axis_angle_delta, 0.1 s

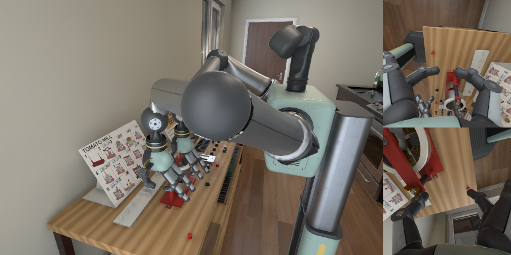R 430 120 213, 0 0 -100, -97 26 0, 78, tips 0 -48 145, 23 103 129, 0 48 146, -23 103 129. L 429 317 254, 0 -1 -100, 100 0 0, 27, tips 0 23 129, 23 -100 131, 0 -21 131, -23 -102 129. Base. Camera 156 804 676, 30 -88 -36, -94 -33 1

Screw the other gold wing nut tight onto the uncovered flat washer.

right position: 1.8 0.7 -0.1; rotation: 0.62 -0.35 0.70 0.2; gripper: 7.6; thumb: 0.0 0.2 0.0; index: 0.0 0.0 0.0; middle: 0.0 0.0 0.0; ring: 0.0 0.0 0.0
left position: 0.0 0.0 0.0; gripper: 2.7; thumb: 0.0 0.0 0.0; index: 0.0 -0.3 -0.3; middle: 0.0 0.0 0.0; ring: 0.0 0.0 0.0
base: 0.0 0.0 0.0
